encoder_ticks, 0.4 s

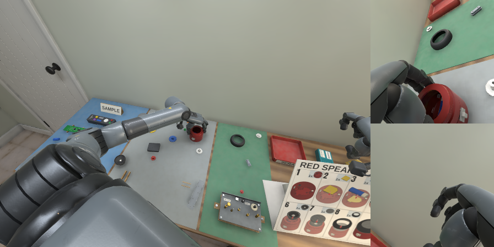R joints 31 77 -41 132 17 -48 59, 591 -180 1165, 49 0 -87, 82 34 46, 26, tips 17 17 108, 27 75 109, 6 44 74, -13 40 67. L joints 14 51 -27 94 64 -49 -23, 577 299 874, 3 3 -100, -75 66 0, 67, tips 18 -8 124, 28 -93 127, 6 -90 124, -14 -43 57. Torso joints 762. Base. Camera 114 45 1516, 55 38 -74, 57 -82 0
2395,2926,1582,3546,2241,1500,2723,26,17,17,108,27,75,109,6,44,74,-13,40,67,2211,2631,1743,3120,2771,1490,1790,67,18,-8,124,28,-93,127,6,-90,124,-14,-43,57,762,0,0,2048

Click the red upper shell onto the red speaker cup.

2394,2925,1582,3546,2239,1500,2723,26,17,17,108,26,75,109,6,44,75,-13,40,66,2221,2608,1727,3071,2777,1508,1760,52,21,-52,113,27,-75,128,6,-65,119,-13,-43,57,762,0,0,2048
